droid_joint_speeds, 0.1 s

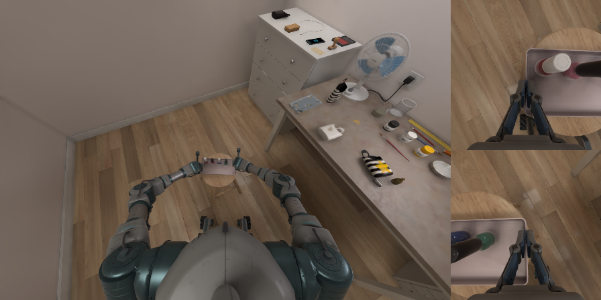R joints 58 10 -93 50 -140 45 -114, 603 -83 505, 41 1 -91, -3 -100 -2, 2. L joints 52 28 -85 67 -146 45 -121, 575 186 507, 42 -3 -91, -4 -100 1, 2. Torso joints 268. Base. Head 0 60. Camera 125 1 1554, 49 0 -87, 0 -100 0

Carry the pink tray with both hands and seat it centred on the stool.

[-0.08, -0.20, -0.01, -0.44, 0.09, -0.23, -0.15, 1.00, -0.07, -0.16, -0.03, -0.37, 0.01, -0.22, -0.07, 1.00, 0.000, 0.000, 0.000, 0.00, 0.00, 0.00]
